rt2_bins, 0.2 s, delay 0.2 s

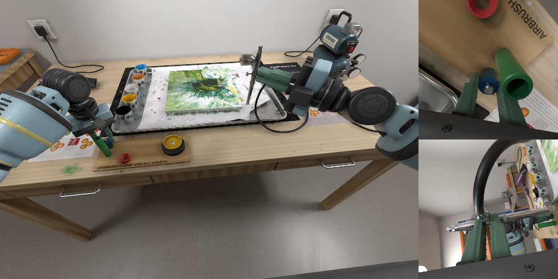R 580 -169 1026, 60 80 2, 0 2 -100, 8. L 620 296 794, 0 0 -100, -50 87 0, 25. Base. Head -6 49. Camera 212 -8 1240, 65 -6 -76, -10 -100 0

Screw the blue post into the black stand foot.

0 128 128 128 128 128 128 255 133 122 142 128 128 137 255 128 128 128 128 128
